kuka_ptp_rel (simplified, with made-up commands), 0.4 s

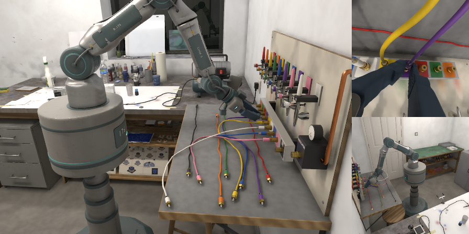R joints -5 50 109 -12 -32 23, 735 89 938, 78 18 -60, -4 97 24, 12. Torso joints 266. Base. Camera 545 -966 1363, -14 91 -38, 99 13 -4

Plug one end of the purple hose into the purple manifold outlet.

PTP_REL {A1 0.25, A2 0.81, A3 -2.05, A4 -1.03, A5 1.10, A6 0.98}
GRIP(2.2)
